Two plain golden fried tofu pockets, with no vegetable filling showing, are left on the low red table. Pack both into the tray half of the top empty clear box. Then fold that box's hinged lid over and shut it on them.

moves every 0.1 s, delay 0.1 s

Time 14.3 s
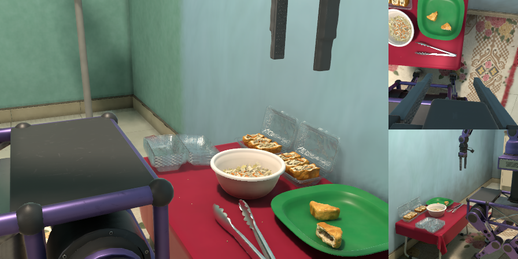C521 R533528374500600500539500408080e487389364

hold
R500503500
R500509500e500509500
R500514500e499515500
R500514500e499514500
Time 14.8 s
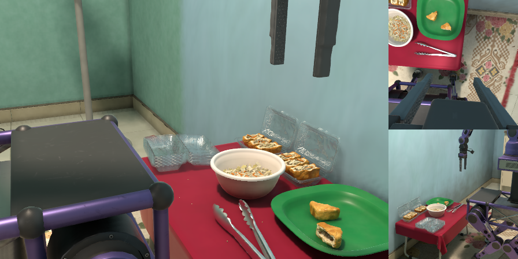C521 R533532374500600500539500408080e487393364

R500507500e499507500
hold
R500500500
hold
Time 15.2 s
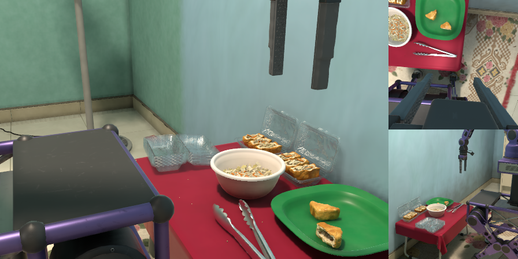C521 R533533374500600500539500408080e487395364

hold
R502506504500502499500
R505513510500505497494
R509523518500509494500
R511530523501513492495
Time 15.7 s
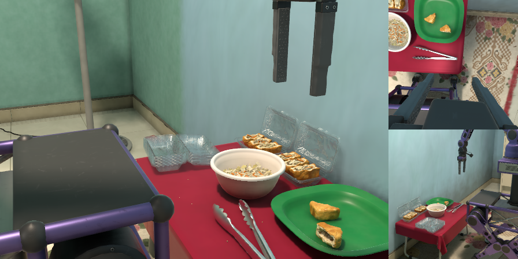C521 R536539378505600500532498405074e489399369

R513536528501515491500
R515538529501516491495
R515539530500516490500
R515539530500516489497
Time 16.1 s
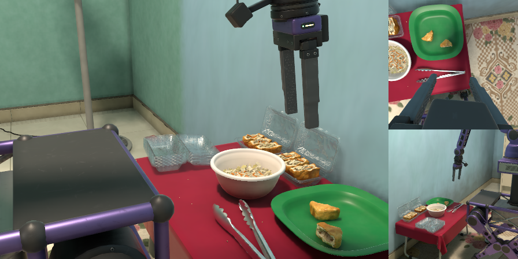C521 R541553389516599499512497401064e493408381

R515539530501516490500
R515539529501516490500
R515539530500517490500
R515538529500517490500
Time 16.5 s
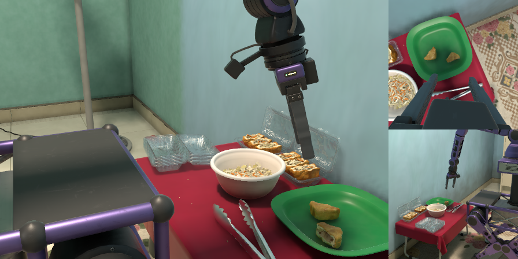C521 R548572403531595493484498401061e490432408

R514539528501516490500
R514538528501516489500
R513537527500516490500
R512533525500514491500
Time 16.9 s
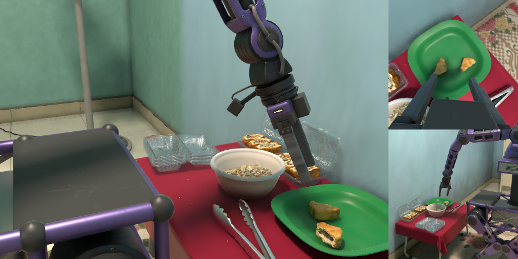C521 R554589415542590485460503408061e477459425

R509525520500510493500
R505516513500506495500
R502507506
R500502502501501499500
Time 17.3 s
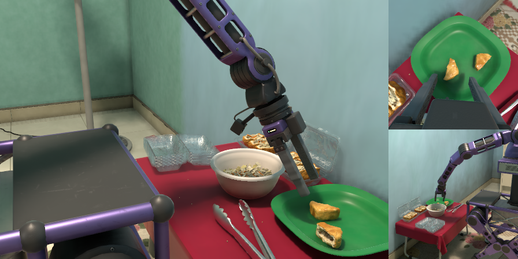C521 R557596422547586481452507413061e468476428

hold
hold
R504506498500500502500
R507511497501500503500
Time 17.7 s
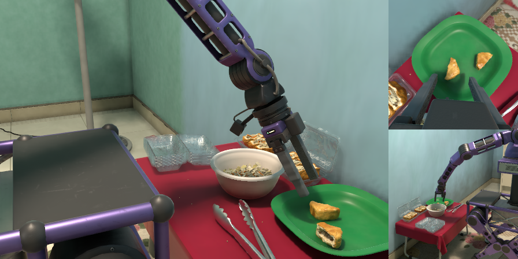C521 R557597422546587481451507413061e469477427

R510517495502500504500
R511520495503499505500
R510520495502499504500
R508516497501500502496
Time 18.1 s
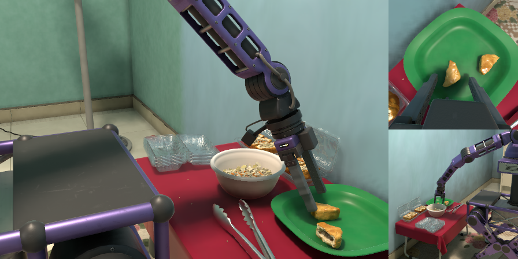C521 R561605420540590484451506413061e475486414

R505512498
R503507499
R501503500
hold
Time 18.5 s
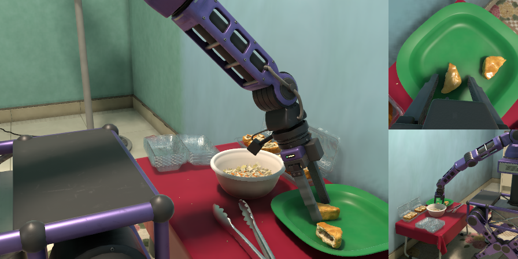C521 R563609419539590484451506413057e475493407

hold
R500500501500500500483
hold
hold
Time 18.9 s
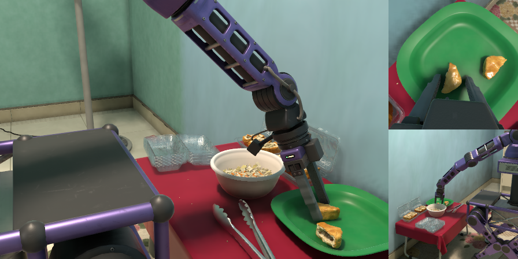C521 R563609419539590484451506413040e475493407

hold
R500500500500500500489
hold
R500500500500500500497
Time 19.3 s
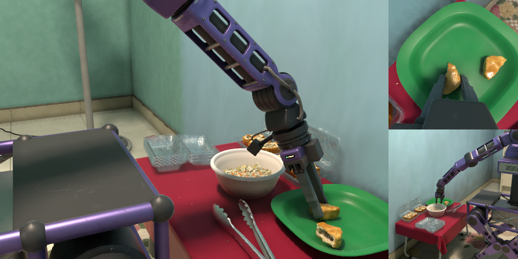C521 R563609419539590484451506413029e475493407

R500500500500500500490
hold
R500500500500500500509
hold
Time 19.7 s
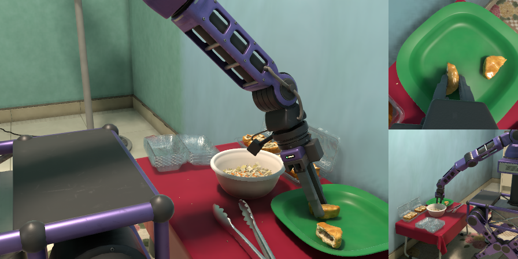C521 R563609419539590484451506413027e475493407

hold
hold
hold
hold
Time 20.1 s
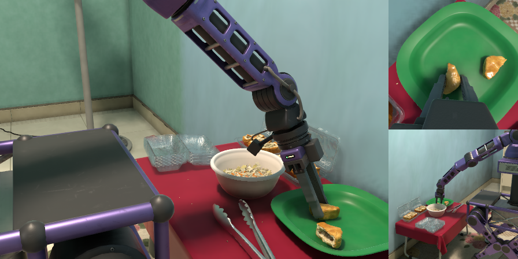C521 R563609419539590484451506413029e475493407

hold
hold
R500498500
R499495499
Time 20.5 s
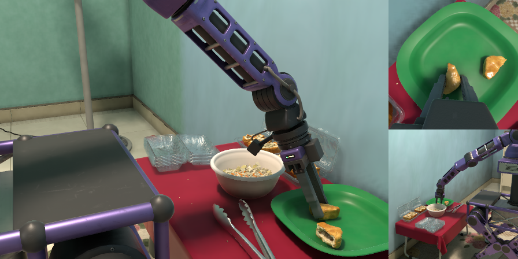C521 R563609419539590484451506413029e475492408

R497489500
R495483501
R492477502
R489473503500500500500
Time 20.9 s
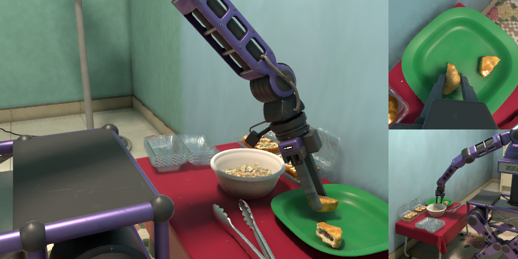C521 R561602419540590484451506413029e475481418

R487471504
R487473505
R490480504
R494487502
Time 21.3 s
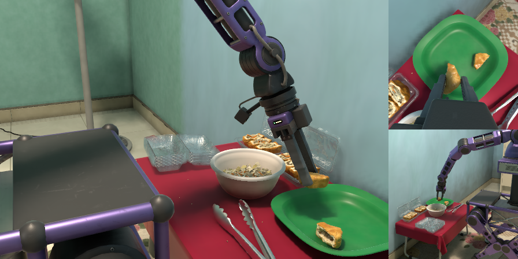C521 R556590421540590484451507413030e474465427

R497494501
hold
hold
hold
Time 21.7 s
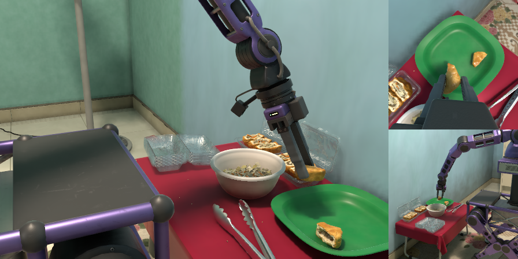C521 R555589421540590484451506413030e473463428

hold
hold
R501500499
hold
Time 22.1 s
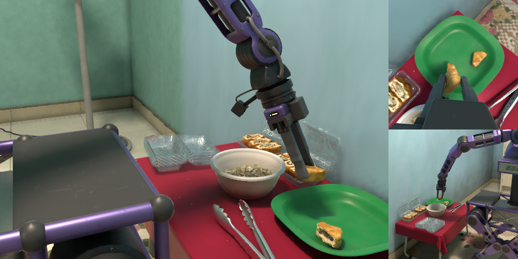C521 R555589421540590484451506413030e473463428

hold
hold
hold
hold
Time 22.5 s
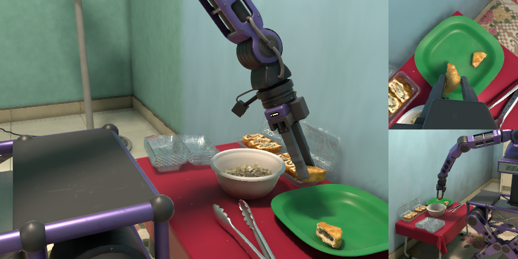C521 R555589421540590484451506413030e474463427

hold
R495498505500499500500
R488496511
R479494520500498500500
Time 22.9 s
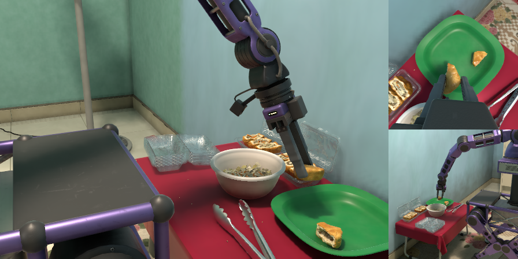C521 R553588423540590484451506413030e472462429

R471493528500497500500
R466491533500497500500
R463491534500497500500
R463491534500497500500
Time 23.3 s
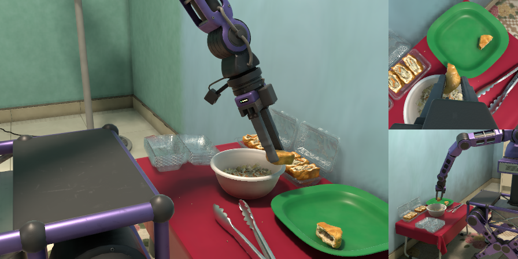C521 R538584437541590487455507411030e460456439

R463491535500497501500
R463490535500497501500
R463492534500497500500
R463495535500497500500
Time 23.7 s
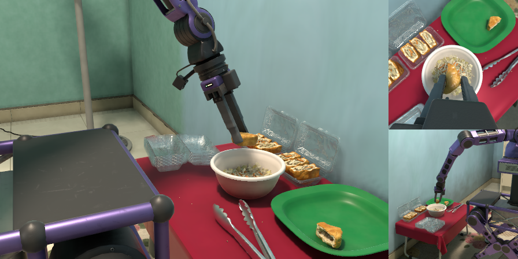C521 R522580452541590489460507409030e445452448

R463499535500497500500
R462504535500497500500
R463508534500497500500
R463509535500497500500
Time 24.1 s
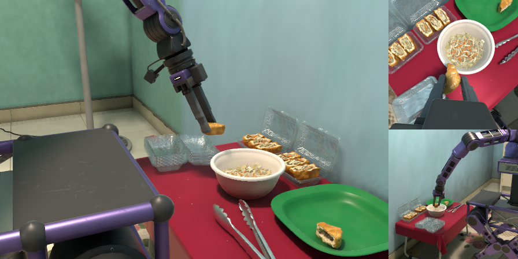C521 R505582467542590491464507407030e428455452

R463509535500497500500
R463509535500497500500
R464509534500496500500
R465510533500496500500
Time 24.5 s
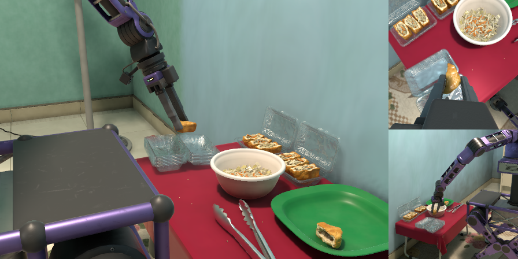C521 R491585480542590492468507406030e417460453

R468509530500497500500
R475506523
R485503515501499500500
R493502507
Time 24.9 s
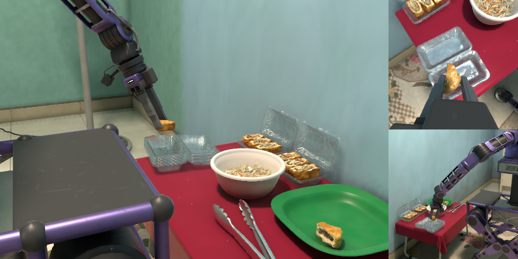C521 R478588492542590494472507404030e408468451

R498501502
hold
hold
hold
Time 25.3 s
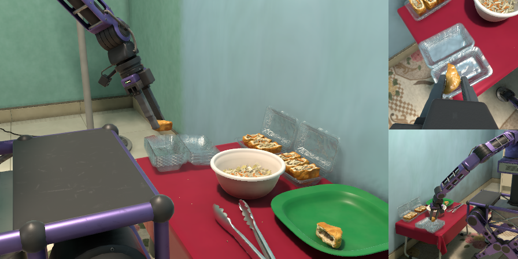C521 R478589493542590495472508404030e408469451

hold
hold
hold
hold
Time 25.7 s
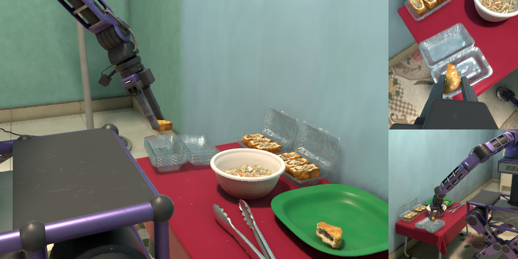C521 R478589493542590495472508404030e408468451

hold
hold
hold
hold
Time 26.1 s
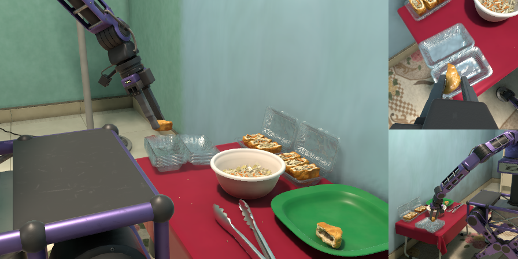C521 R478589493542590495472508404030e408468451

hold
hold
R500506500
R500513501499500500500
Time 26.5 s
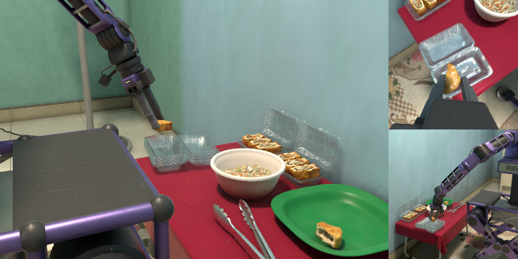C521 R478589493542590495472508404030e408468451

R500521501
R500526501
R500524501
R500518501500500500506
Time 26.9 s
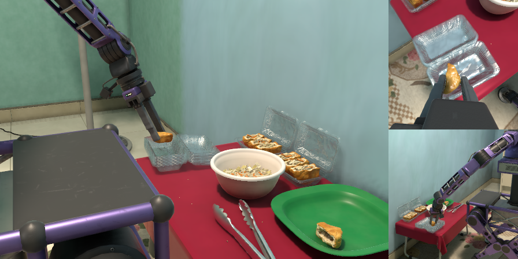C521 R477599493542590494472507404030e412480447

R500512501
R500506500500500500513
R500502500
hold
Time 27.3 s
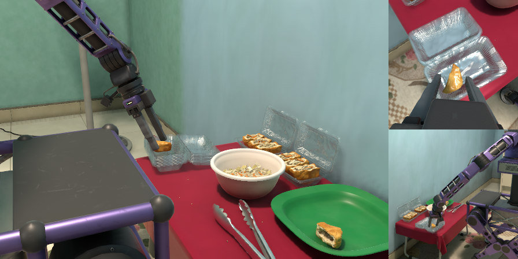C521 R477603493542590493472506404048e414484445

hold
hold
hold
hold
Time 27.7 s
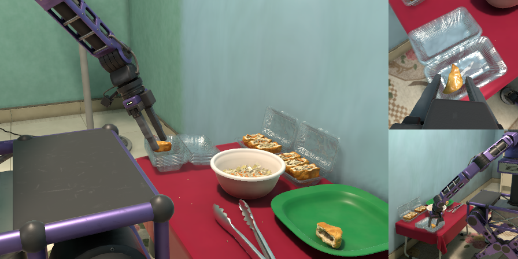C521 R477603493542590494472506404048e414484445

hold
hold
hold
hold
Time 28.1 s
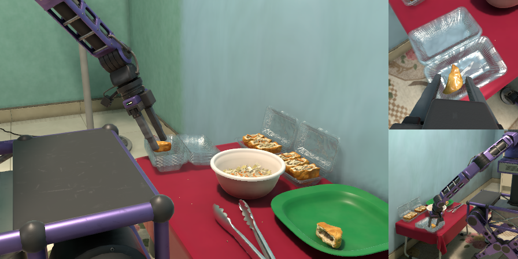C521 R477603493542590494472506404048e414484445

hold
hold
hold
R499497501
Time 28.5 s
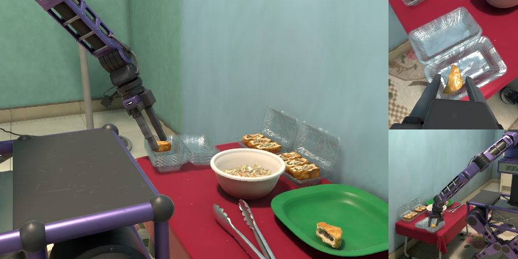C521 R477603493542590494472506404048e414484445

R499493501
R498484501
R497477499
R499471497500499501500e484468511
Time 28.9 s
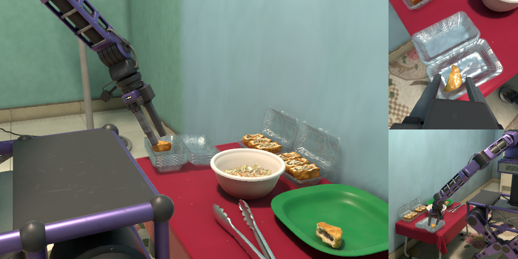C521 R477596494542590494472507404048e411477448

R504471491500497501505
R513476482499494501500
R522484473498491502511
R530491466498488503500
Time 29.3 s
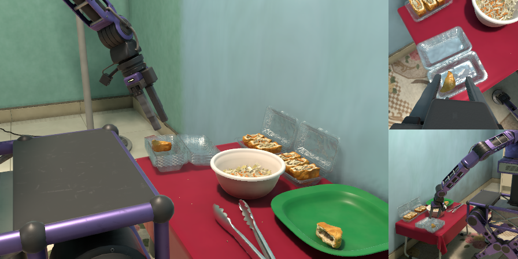C521 R482586486541591497480505402048e411461453

R533494462499487503516
R535494461499487503500
R534494462498487503505
R534494462498487503500
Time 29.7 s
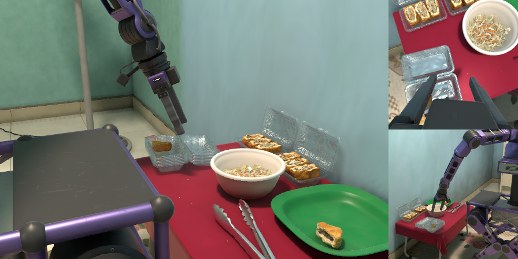C521 R497583469537593502500502400068e434447451

R534494462498487503505
R535494461499487503500
R535495461499487503503
R535498461498487503500
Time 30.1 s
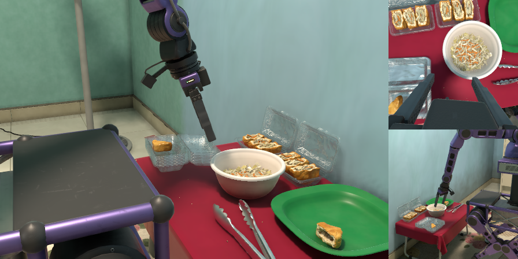C521 R512581453532594507520500402076e462438438

R534502460498487503500
R533506460499487503500
R533509461499487503500
R533511461498487503500
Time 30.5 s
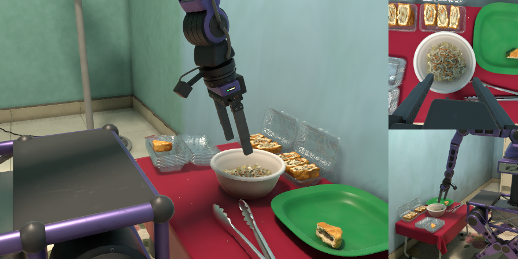C521 R527583436526596510539499408076e484438418

R533512460498487503500
R533513460499487503500
R532512461499487503500
R532512460499487503500
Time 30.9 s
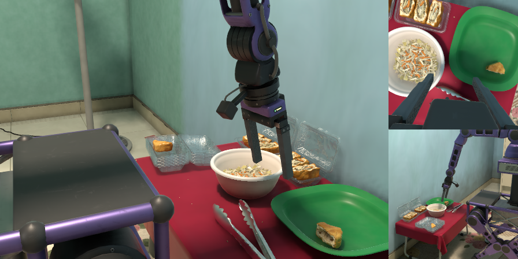C521 R541589419520597512556499417076e497446393

R532512461499487503500
R531512462499487503500
R528510465499488502500
R521508473499492501500
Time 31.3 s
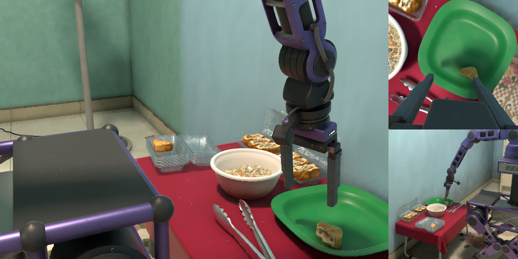C521 R553593404513598513570500428076e501456375

R514505483499495501500
R507502492
R502501497500499500500
hold
